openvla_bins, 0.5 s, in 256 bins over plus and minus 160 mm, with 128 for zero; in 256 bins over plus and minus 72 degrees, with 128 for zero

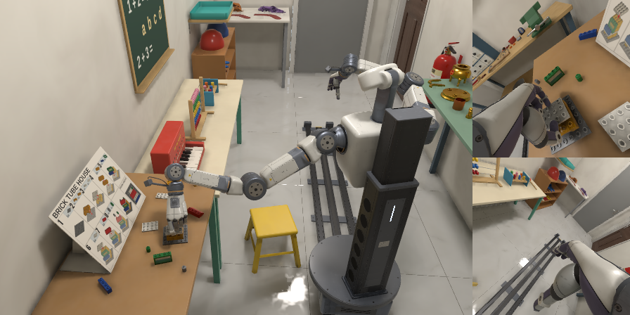R 518 -344 1991, 2 83 56, -17 -55 82, 96, tips 15 -12 123, 21 106 124, 4 106 125, -13 107 122, -28 104 102. L -238 278 1449, 1 84 54, -10 -53 84, 20, tips 17 -22 107, 17 -69 108, 6 -45 63, -10 -43 56, -22 -42 52. Base. Camera 1076, -2 -83 -56

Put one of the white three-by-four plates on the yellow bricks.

128 128 128 128 128 128 255 128 128 128 128 128 128 128 128 128 128 128 128 128 128 128 128 130 130 129 128 127 14 128 128 128 128 128 128 128 128 128 128 128 128 128 128 128 128 128 128
